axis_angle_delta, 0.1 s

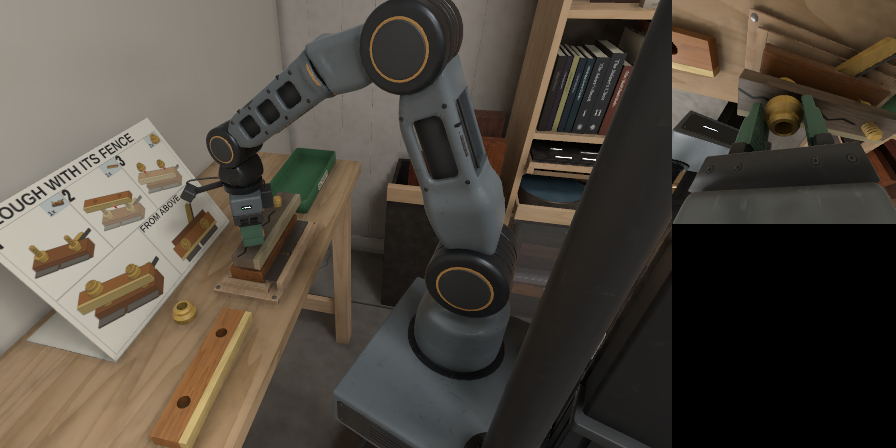R 464 53 120, 0 0 -100, 75 -67 0, 43. Base. Camera -30 461 580, 47 -66 -59, -82 -57 -2

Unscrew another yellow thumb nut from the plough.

position: 0.0 0.0 0.0; rotation: 0.01 0.01 1.00 30.4; gripper: 3.0
